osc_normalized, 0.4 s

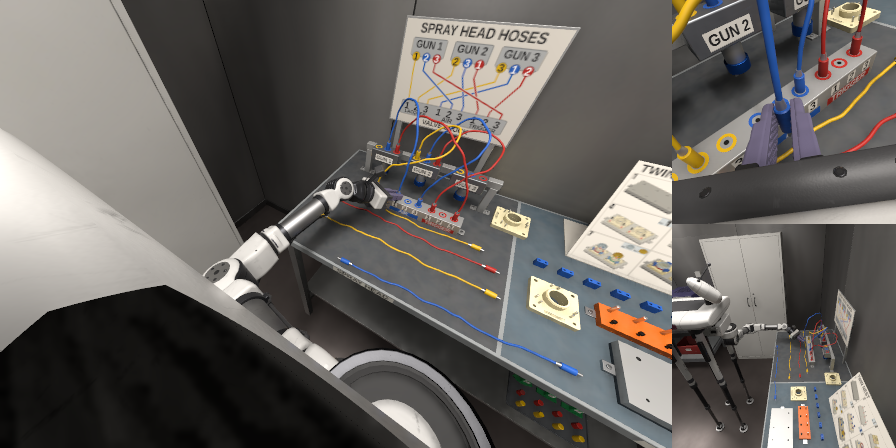R 824 175 105, 75 -55 -38, -56 -82 8, 13. Base. Camera 236 42 595, 56 36 -75, 53 -85 0

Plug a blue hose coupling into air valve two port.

[0.257, -0.145, -0.061, -0.011, -0.168, -0.125, 0.99, 0.000, 0.000, 0.000]
